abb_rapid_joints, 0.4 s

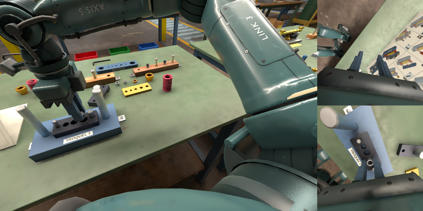R joints 120 12 -107 92 -61 80 3, 423 4 73, 0 0 -100, 94 -34 0, 18. L joints 136 66 -106 99 113 -113 -34, 389 360 189, 0 0 -100, 94 34 0, 40. Torso joints 249. Base. Head -32 43. Camera 100 -44 332, 62 -39 -68, -53 -85 0
T_ROB_R: MoveAbsJ [119.9,11.8,-106.9,91.8,-60.8,80.4,2.8], vmax, fine, tool0;
T_ROB_R: g_MoveTo 18.4;
T_ROB_L: MoveAbsJ [135.7,65.6,-106.0,98.9,113.0,-112.7,-34.5], vmax, fine, tool0;
T_ROB_L: g_MoveTo 39.9;
Set_torso [249.3];
Set_base [0.0,0.0,0.0];
Set_head [-32.0,43.0];

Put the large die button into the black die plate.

T_ROB_R: MoveAbsJ [119.4,11.9,-107.3,92.0,-61.3,79.9,2.9], vmax, fine, tool0;
T_ROB_R: g_MoveTo 6.7;
Set_base [0.0,0.2,0.0];
